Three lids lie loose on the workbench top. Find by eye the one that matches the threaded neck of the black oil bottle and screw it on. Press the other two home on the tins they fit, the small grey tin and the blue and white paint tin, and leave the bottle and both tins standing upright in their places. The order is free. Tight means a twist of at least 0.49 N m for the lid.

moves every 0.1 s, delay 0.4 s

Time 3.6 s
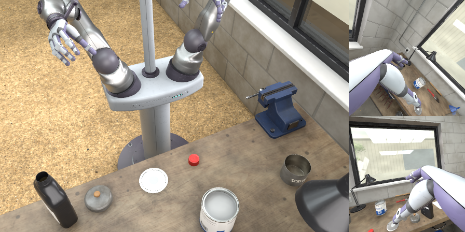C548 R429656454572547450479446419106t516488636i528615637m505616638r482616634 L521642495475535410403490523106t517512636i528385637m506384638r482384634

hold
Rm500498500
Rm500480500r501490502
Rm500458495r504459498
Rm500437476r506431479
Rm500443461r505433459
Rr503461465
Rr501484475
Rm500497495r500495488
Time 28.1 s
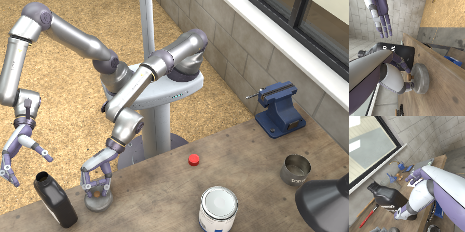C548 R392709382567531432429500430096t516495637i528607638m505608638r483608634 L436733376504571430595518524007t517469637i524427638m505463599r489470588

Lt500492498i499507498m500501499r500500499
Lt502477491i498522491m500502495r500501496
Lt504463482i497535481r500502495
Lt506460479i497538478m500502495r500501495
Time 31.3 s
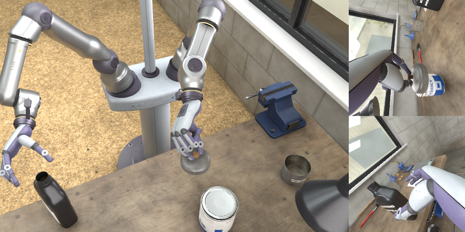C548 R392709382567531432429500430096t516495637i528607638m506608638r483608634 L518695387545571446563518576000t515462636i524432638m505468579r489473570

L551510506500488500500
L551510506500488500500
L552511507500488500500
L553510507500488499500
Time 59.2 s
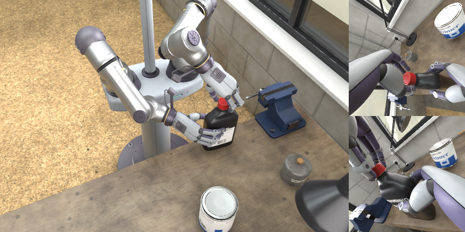C548 R536716431589531533535500406049t517518637i525583638m505583638r485583634 L538690432523595523424503565044t517478636i525417638m506418638r489470587

Ri499476494r499495499 Lt500501500i500505500m500505500
Ri499476494r499495499 Li500505500m500506500
Ri499476494r499495499 Lt501493499i500503499m500503499r500500499
Ri499476494r499495499 Lt502476494i499510497m500510495r500501496
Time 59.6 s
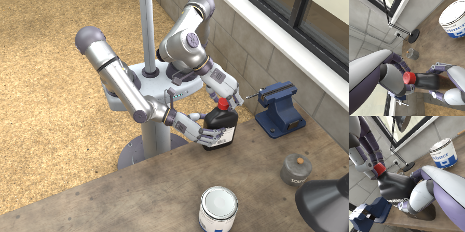C548 R536716431589531533535500406049t517518637i525583638m506583638r485583634 L537690432522595524421503561037t517476637i525422638m505423638r489469588

Ri499476494r499495499 Lt504461487i499517494m500517492r500502495
Ri499476494r499495499 L500500500500503500500t504458484i498520493m500520490r500501495
Ri499476494r499495499 L499500500500510500500i498522493m500521490r500501495
Rt504543486i499476494r499495499 L499500500500518500500t504459484r500501495
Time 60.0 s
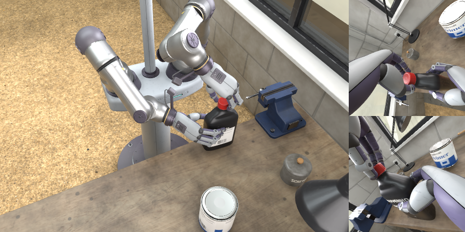C548 R536716431589531533535500406049t517518637i525583638m506583638r485583634 L538690432522595524421503561034t517476637i525426638m506427638r489469588

Ri499476494r499495499 L499500501500525500500r500501495
Ri499476494r499495499 L499500501501529500500r500501495
Ri499476494r499495499 L499501501501531501500r500501495
Ri499476494r499495499 L499501501500531501500r500501495
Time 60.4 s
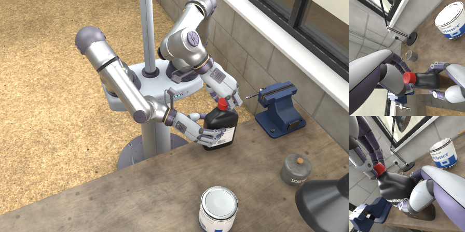C548 R536716431589531533535500406049t517518637i525583638m506583638r485583634 L537690432525595521431503572031t517474636i525426638m505427638r489471580

Ri499476494r499495500 L499501502500531501500
Ri499476494r499495500 L499501502500531501500r500500496
Ri499476494r499495499 L500502502500532501500
Rt503543486i499476494r499494499 L500502502501532501500
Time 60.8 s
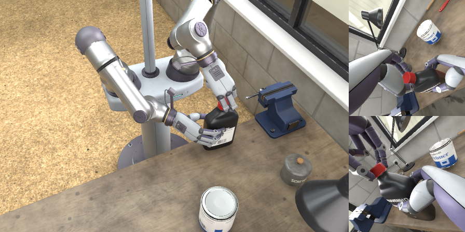C548 R536716431589531533535500406049t517518637i525583638m505583638r485583634 L537690432532594508469502595031t517474636i525426638m505427638r489473574

Ri499476494r499494499 L500502502501531501500
Ri499476494r499495499 L500503502501531501500
Ri499476494r499495499 L501503502501532501500
Ri499477494r499495499 L501503502502532501500
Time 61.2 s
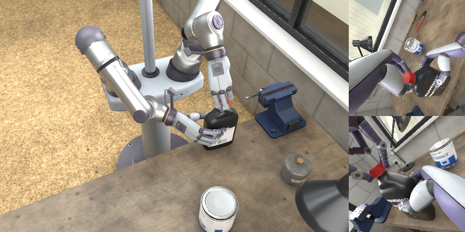C548 R536716431589531533535500406049t517518637i525583638m506583638r485583634 L537690432532595495510502599031t517474636i525426638m506427638r489473570

Ri499477494r499495499 L500503502502531501500
Ri499477494r499495499 L499503502501529501500
Ri499477494r499495499 L499503502501524501500
Ri499477495r499495499 L499504501502517501500t499460484i498523492m500519491
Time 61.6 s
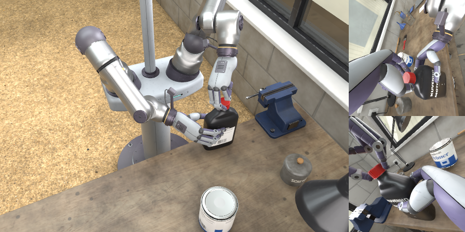C548 R536716432589531533535500406049t517518637i525583638m505583638r485583634 L537690433527594481553502585031t517474637i525426638m505428637r489473570

Ri499478495m500484495r499495499 L498504500502509501500
Ri499478495r499495499 Lt495460484
Ri499477495r499495499 L498504501
Ri499477495r499495499 Lt494460484
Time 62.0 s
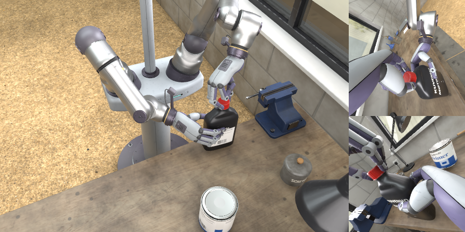C548 R536716431590531532534499406049t516517637i525582638m505583637r485583634 L537689433518594472581502558029t523473636i525425638m505429637r489473570

Ri499477495r499496500 L498504501501503500500
Ri499477495r499496500 L498504501501507500500t493460484
Ri499477495r499495499 L499504501501511501500
Ri499477495r499495499 L499504501501515501500t492460484m500518492
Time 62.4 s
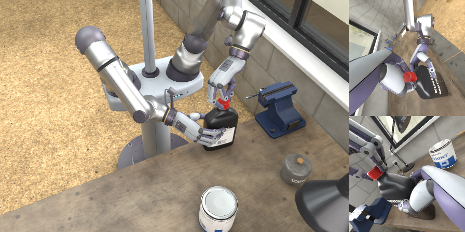C548 R536716431590531532534499406049t516517637i525583638m506583637r485583634 L537689433517595472582502557029t523473636i525425638m506429637r489473570

Ri499477495r499495499 L499504502501518501500
Ri499478494r499496500 L499504502501520501500t490460484
Rt505544486i499478494r499496500 L500504502501520501500
Ri499478495r499496500 L499504501502520501500
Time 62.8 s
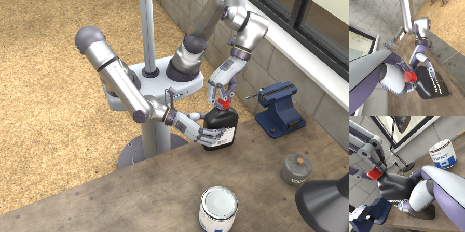C548 R536716431590531532534499406049t516517637i525582638m505583637r485583634 L537689433514595471587502548029t523473636i525425638m505429637r489473570

Ri499478495m500485495r499495499 L499504501502519500500t488461484m500518491
Ri499479495r499495499 L499504502501516500500
Ri499479495r499496499 L499504502501512501500t485462484
Ri499479495r498496500
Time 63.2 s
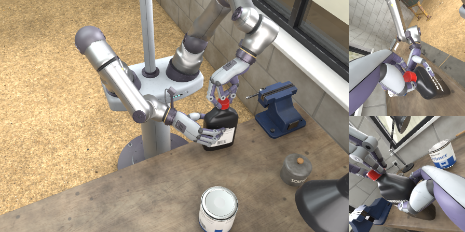C548 R536716431590531531533499406049t516517637i525582638m506582637r485582634 L537689433506595468597502523029t525472636i525425638m505429638r489473570

Ri499479495r498496500 Lt484462484
Ri499479495m500486496r498496500 L499504502
Ri499479495r498496499
Ri499479495r498496499 Lt494478494i499514497m500510496
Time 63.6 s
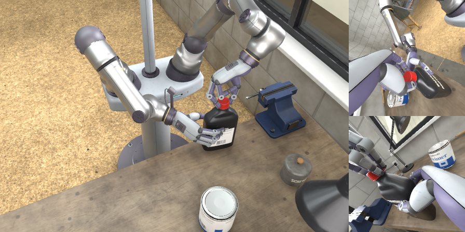C548 R535716431590531531533499405049t516516637i525582638m506582637r485582633 L537689433501594467599502510029t525472636i525425638m505429638r489473570

Ri499479495r498496499 Lt499498500i500501500m500501500
Ri499479495r498496500 Lt499501500i500499500m500499500
Ri499479496r498496499 Lt498502500m500498500
Ri499479495r498495499 Lt498502500i500499500m500497500
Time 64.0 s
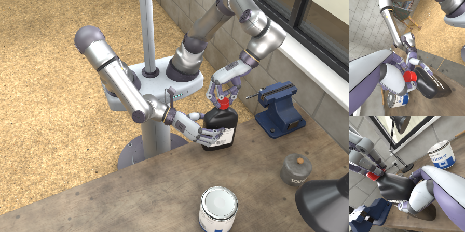C548 R535716431590531531533499405049t516516637i525582638m506582637r485582634 L537689433501594467600502510029t525472636i525424638m506429638r489473570

Ri499479495r498495499 Lt498502500i500498500m500497500
Rt506544485i499478494r498495499 Lt496507500i501493499m500490499r500500506
Ri499478494r498495499 Lt493509500i501493499m500489499r500499510
Ri499478495r498495499 Lt493506501m500492500r500498513
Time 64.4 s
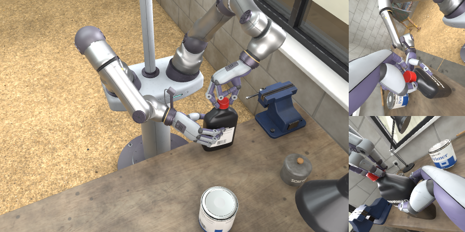C548 R535716431590530532534499406049t515517637i525582638m506583637r485583634 L537690433500595468600502508034t526475636i525422639m506426638r489473570

Rt505543486i499477495r498495499 Lt495501501r500498510
Ri499477495m500484495r498495499 Lr500498507
Ri499477494r498495499 Lr500498504
R500500500i499476494r498495499 Lr500499503
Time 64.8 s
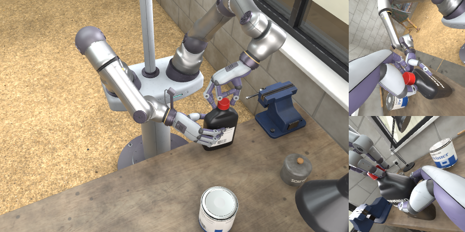C548 R536716431589530533535500406049t517518637i525583638m505583637r485583634 L537690433500595468600502507051t519483636i526415638m506415638r489472580

Ri499476494r498495499
Ri499477494r498495499
Ri499477495r498495499 L500495500t499505500i500495500m500495500
Ri499477495r498495499 L500485500t499508500i501493500m500493500
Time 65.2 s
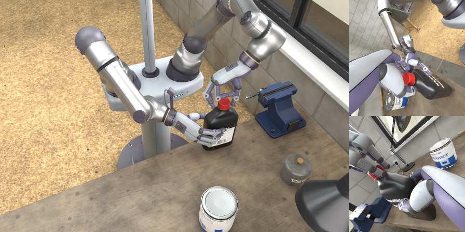C548 R536716431589530533535500406049t517518637i525583638m506583637r485583634 L537690433500595468600502507051t517482637i526415638m505415638r489469587

Ri499477495r498495499 L500477500
Ri499477494r498495499 L500472500
R500496500i499477494r498495499 L499472505
R499488500i499477494r498495499 L498476516m500499500
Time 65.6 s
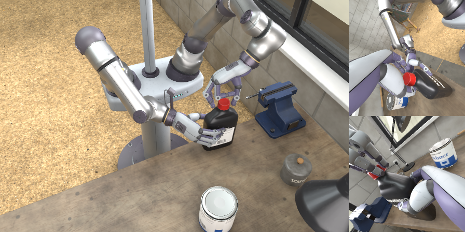C548 R535716431589530533535500406049t517518637i525583638m506583637r485583634 L537689433500595468600502507056t517485637i526412638m505412638r489470588

R493483497500502500500i499477495r498495499 L498480528
R482485492500505500500i499477495r498495499 L496485537
R471491486500507500500i499477495r498495499 L496489538
R464495483500509500500i499477494r498495499 L497492530
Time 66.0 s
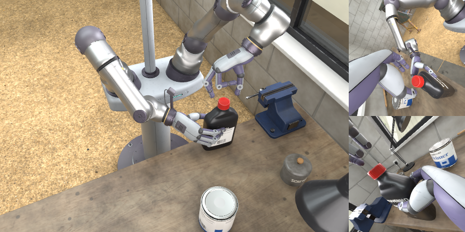C548 R535716431589531533535500406049t516518637i525583638m505583637r485583634 L537677435500595468600502507065t516490637i526408638m506408638r489470588

R460498481500510500500i499477494r498495499 L498495519
R458498481500510499500i499477494r498495499 L499498509
R459498481500510499500i499477494r498495499
R458498481500511500500i499477494r498495499 L500500500
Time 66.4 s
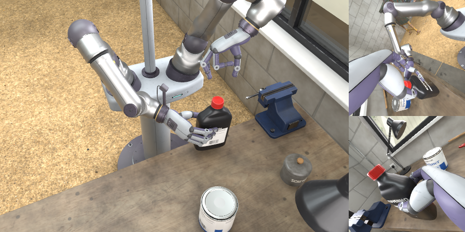C548 R527711427591531526528500404049t516518637i525583638m505583637r485584634 L536671450500595468600502507066t516490637i526408638m505407638r489470588

R458499481500511500500i499477494r498495499
R459499481500511500500i499477494r498495500
R459498480500511500500t506543486i499477494r498496500
R460498481500510500500i499477494r498495499
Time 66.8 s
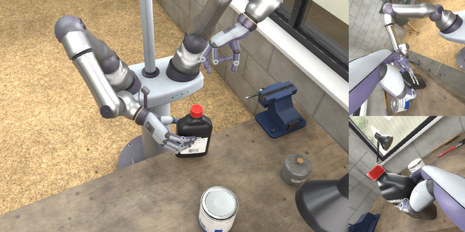C548 R507711417595531509510500401049t516518637i525583638m506583637r485584633 L535670453500595468600502507066t516490637i526408638m505407638r489470588

R459498481500510499500i499477494r498495499 L500500500500500499500
R459499481500511499500i499477494r498495499
R459498481500511500500i499477494r498495499
R460499481500510500500i499477494r498495499
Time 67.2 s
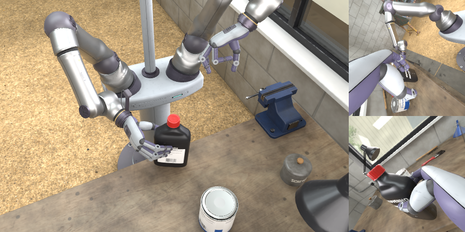C548 R491711409595531496496500400049t516518637i525583638m506583637r485584634 L535670453500595468600502507066t516490637i526408638m505407638r489470588

R459498481500511500500i499477494r498495499
R459499481500511500500i499477494r498495499
R460498481500511500500i499477494r498495499
R460499481500511500500i499477494r498496500
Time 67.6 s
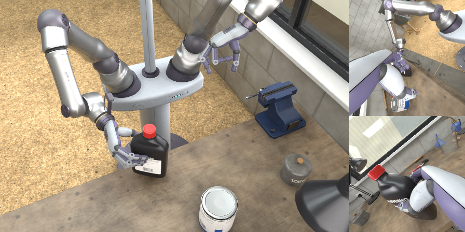C548 R471711399593531480479500402049t516518637i525583638m505583637r485583633 L535670453501595468600502507066t516490637i526408638m506407638r489470588

R459498481499511500500i499477494r498496500
R459499481500511499500t506543486i499477494r498495499
R460498481500511499500i499477494r498495499
R460498481500511500500i499477495r498495499
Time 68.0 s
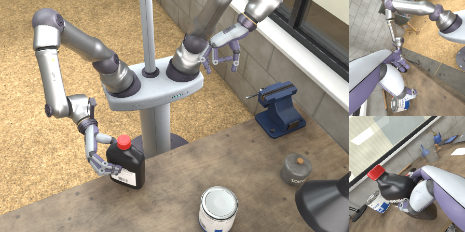C548 R453711390588531465463500407049t516518637i525583638m505583637r485584633 L535670453501595468600502507066t516490637i526408638m506407638r489470588

R459499480500511500500i499477495r498495499
R460499481500511500500i499477494r498495499
R460498481500511500500i499477494r498495499
R461498482499511500500i499477494r498495500
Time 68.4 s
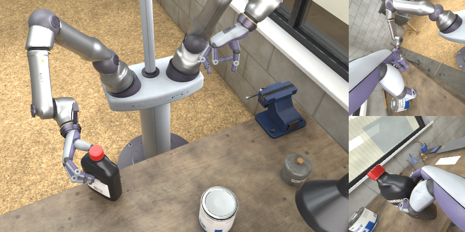C548 R436711381582531451449500414049t516518637i525583638m506583637r485584634 L535670453501595468600502507066t516490637i526408638m506407638r489470588

R464499482499510500500i499477494r498496500
R471500486500508500500i499477494r498495499
R480502490500506500500i499477494r498495499
R488506494i499477494r498495499
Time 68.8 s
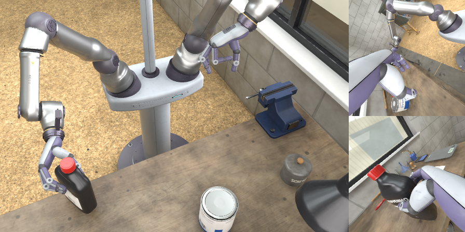C548 R418711372573531439436500423049t516518637i525583638m506583637r485583634 L535670453501595468600502507066t516490637i526408638m506407638r489470588

R494509498i499477494r498495499
R498510500500501499500i499477494r498495499
R500508500i499477494r498495499
Rt506543486i499477494r498495499
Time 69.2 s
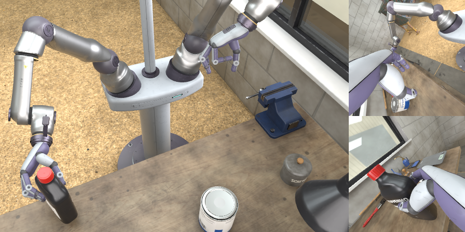C548 R408713367567531433429500429049t516518637i525583638m505583637r485583634 L535670453501595468600502507066t516490637i526408638m506407638r489470588

Ri499477494r498496500
Ri499477494r498496500
Ri499477494r498495499
R501501500t503525495i500487498m500491498r499497499
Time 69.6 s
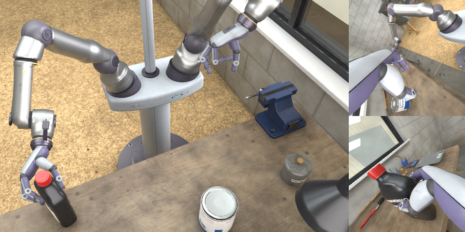C548 R408716366567531432429500430049t517518637i525583638m506583637r485583634 L535670453501595468600502507066t516490637i526408638m506407638r489470588

Rt500502500i500499500m500499500r500500499
R500501500t500499500i500501500m500501500r500501500
R500501500t500499500i500502500m500502500r500502500
Ri500502500m500502500r500502500
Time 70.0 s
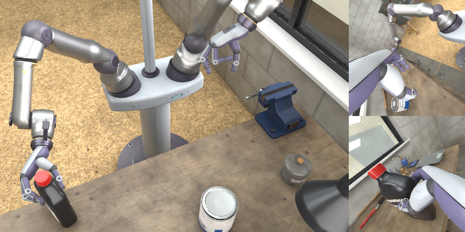C548 R408716367567531432429500430049t517518637i525583638m505583637r485583634 L535670453501595468600502507066t516490637i526408638m506407638r489470588

Rt500500499i500502500m500502500r500503500
Rt500494499i501507500m500507500r499508500
Rt500489499i501512500m500512500r499512500
Rt500488500i501513500m500514500r499514500
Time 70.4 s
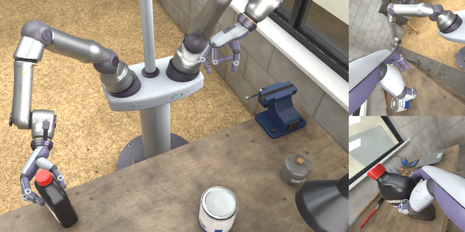C548 R408716367567531432429500430055t517514637i526586638m506585638r485585633 L535670453501595468600502507066t516490637i526408638m505407638r489470588

Rt500494500i501507500m500509500r499508500
Rm500502500r500502500
hold
R497499503t500496501i500505500m500504500r500505500
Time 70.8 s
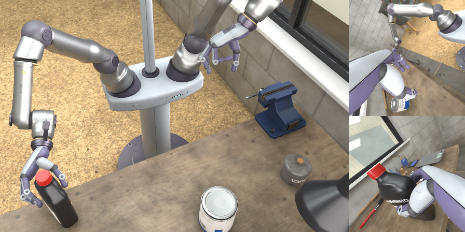C548 R408717367567531432429500430073t517506636i527595638m505595638r484595634 L535670453501595468600502507066t516490637i526408638m506407638r489470588

R491496509t500490501i501510500m500510500r499510500
R486493515t500487499i501513499m500514500r499510500
R483491518r499508500
R482490519r499506500
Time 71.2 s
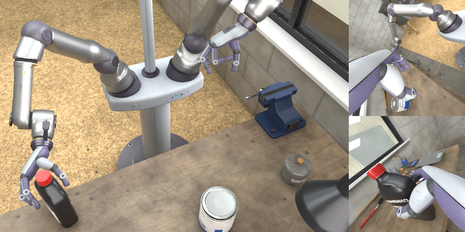C548 R408717367567531432429500430083t517501637i527601638m505601638r484601634 L535670453501595468600502507066t516490637i526408638m506407638r489470588

R480488520
R478485522
R474481526
R475481525
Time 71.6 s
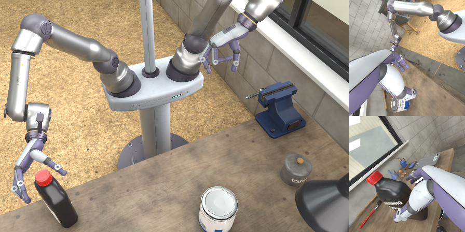C548 R401713374567531432429500430106t517489636i528614637m506614638r483613634 L535670453501595468600502507066t516490637i526408638m506407638r489470588

R481486519
R488491512
R495496505
hold
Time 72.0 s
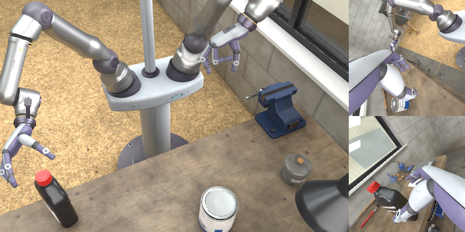C548 R391706383567531432429500430106t517488636i528614637m505615638r482615634 L535670453501595468600502507066t516490637i526408638m506407638r489470588

hold
R500500500
hold
hold
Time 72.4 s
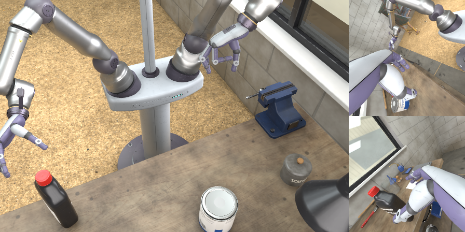C548 R387703388567531432429500430106t517488636i528614637m505615638r482615634 L535670453501595468600502507066t516490637i526408638m505407638r489470588

hold
hold
hold
hold
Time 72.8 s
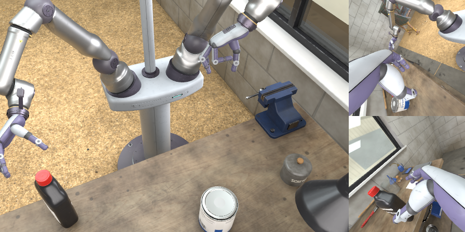C548 R387703388567531432429500430106t517488636i528614637m505615638r482615634 L535670453501595468600502507066t516490637i526408638m506407638r489470588

hold
hold
hold
hold
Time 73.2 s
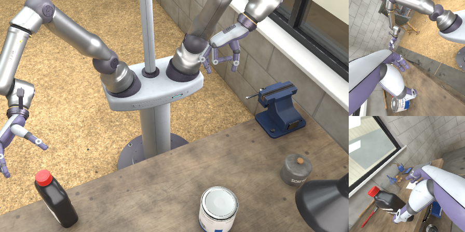C548 R387703388567531432429500430106t517488636i528614637m505615638r482615634 L535670453501595468600502507066t516490637i526408638m506407638r489470588

done
